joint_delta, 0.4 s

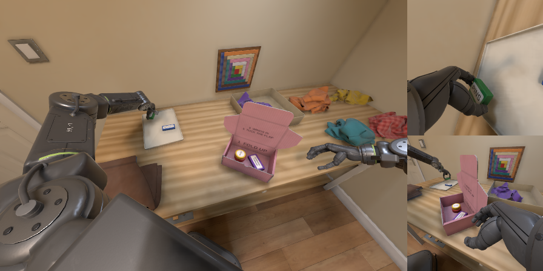R joints 76 52 -85 71 136 -67 -29, 541 -211 952, -46 44 -77, 69 72 0, 34, tips 13 16 104, 18 63 105, 3 63 105, -11 63 102, -23 65 92. L joints 87 65 -119 59 64 -32 33, 556 623 853, -11 32 -94, -95 -31 0, 53, tips 13 -10 105, 19 -79 107, 6 -72 105, -8 -35 47, -18 -35 43. Torso joints 719. Base. Head 27 48. Camera 125 37 1387, 59 30 -74, 45 -89 0

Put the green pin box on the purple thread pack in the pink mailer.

R500499500499500500500500t500500500i500500500m500499500r500499500l499500500 L572567529785333330662485t499489499i500500500m500510498r500500500l500501501 B500500500
